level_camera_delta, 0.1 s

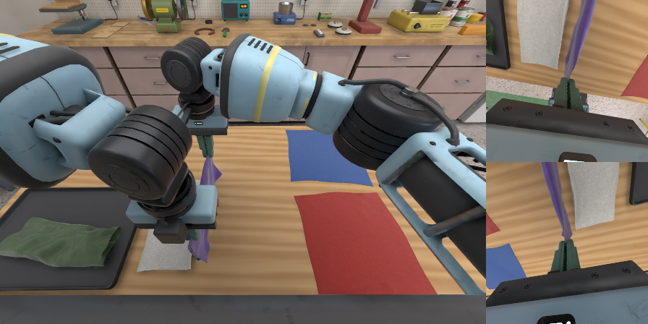R -88 338 332, 1 100 0, -100 1 1, 3. L -94 340 128, 0 100 0, 100 0 -1, 3. Base. Head 0 49. Camera 1357, 0 75 66, 100 0 0

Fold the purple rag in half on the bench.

R500500500500500500503 L500500500500500500503 B500500500
